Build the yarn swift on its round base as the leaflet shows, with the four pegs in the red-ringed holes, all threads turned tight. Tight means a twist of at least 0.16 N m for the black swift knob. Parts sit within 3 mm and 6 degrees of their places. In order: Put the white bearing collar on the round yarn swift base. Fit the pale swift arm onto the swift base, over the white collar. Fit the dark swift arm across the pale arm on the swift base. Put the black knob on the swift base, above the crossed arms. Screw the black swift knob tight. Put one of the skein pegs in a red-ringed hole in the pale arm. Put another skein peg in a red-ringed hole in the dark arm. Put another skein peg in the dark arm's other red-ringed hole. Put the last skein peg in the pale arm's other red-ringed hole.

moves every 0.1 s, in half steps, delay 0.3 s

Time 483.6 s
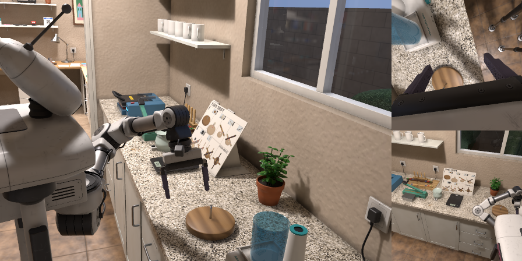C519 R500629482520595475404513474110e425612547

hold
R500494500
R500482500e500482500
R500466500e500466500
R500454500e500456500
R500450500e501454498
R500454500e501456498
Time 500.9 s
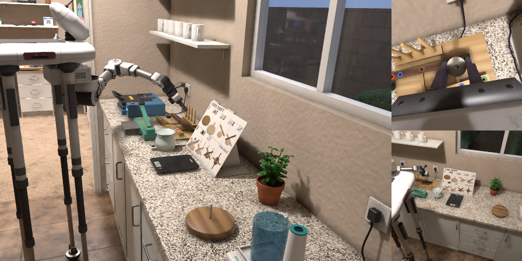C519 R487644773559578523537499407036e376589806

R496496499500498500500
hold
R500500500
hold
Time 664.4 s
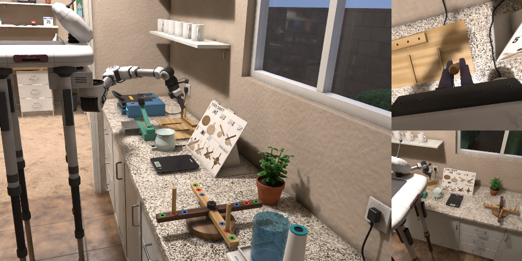C519 R492638747542589515534500406014e386596775

B498457444
B497457443
B497457443
B498457443
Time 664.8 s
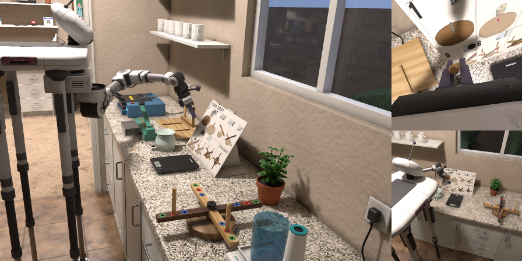C519 R508638699544589508518500402014e408596744

B498458445
B498460447
B498461449
B499464452
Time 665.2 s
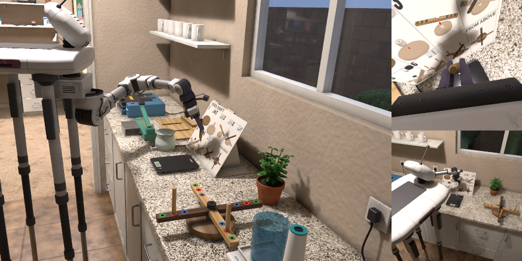C519 R515638647545589500500500400014e425596709

B499467456
B499470460
B499472464
B499476469
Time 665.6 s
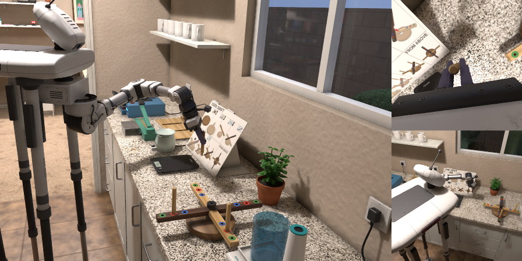C519 R515638603544589494486500401014e434596677

B499481475
B500485480
B500489486
B500494492
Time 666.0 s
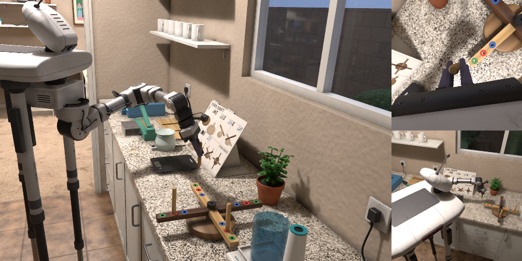C519 R511638573543589490476500403014e438596656

hold
hold
hold
hold
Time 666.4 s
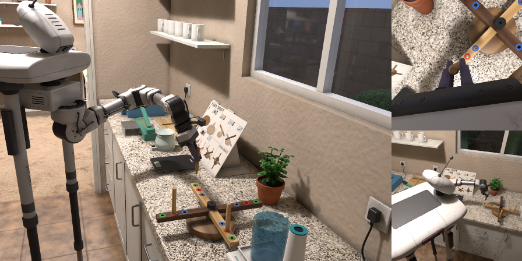C519 R509638565543589488473500404014e439596649

R514502489
R532504478
R552510461
R569512446
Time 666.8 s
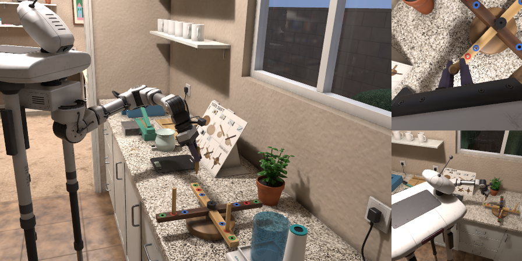C519 R511638565543589488474500404014e440596649

R580514438
R586514436
R588512436
R588514436
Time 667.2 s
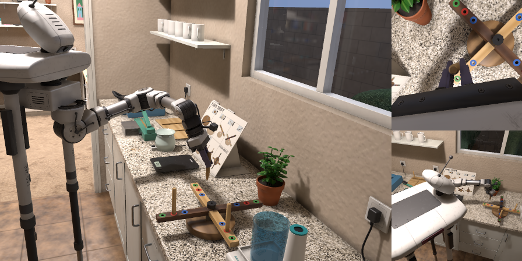C519 R525641554542590488473500404014e450597636

R578514440
R566516449
R547518464
R532520478
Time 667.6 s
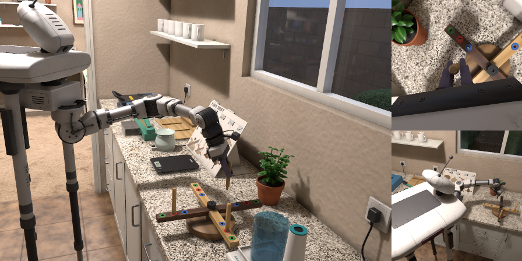C519 R543644541542590488473500404014e461600617

R516512490
hold
hold
R500500502
